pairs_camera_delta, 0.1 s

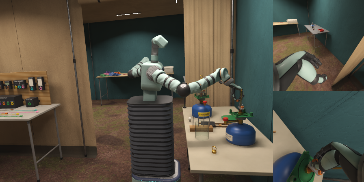R 682 56 1421, 1 100 -4, 97 -2 -24, 8, tips 13 29 105, 18 49 105, 4 50 106. L 254 -226 2481, 64 74 -18, -27 0 -96, 30, tips 13 -18 104, 18 -61 105, 3 -60 105. Base. Camera 638, -7 -98 -18

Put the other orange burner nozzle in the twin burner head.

R: position x=+3 y=-2 z=-19 rotation rx=+0.2 ry=+2.7 rz=+0.7 grip=-8 thumb thumb_x=+1 thumb_y=+12 thumb_z=-4 index index_x=-1 index_y=-7 index_z=-3 middle middle_x=+0 middle_y=-6 middle_z=-3 | L: position x=+0 y=+0 z=+0 grip=+1 thumb thumb_x=+0 thumb_y=+0 thumb_z=+0 index index_x=+0 index_y=+0 index_z=+0 middle middle_x=+0 middle_y=-1 middle_z=+0 | base forward=+0 left=+0 turn_left=+0.0
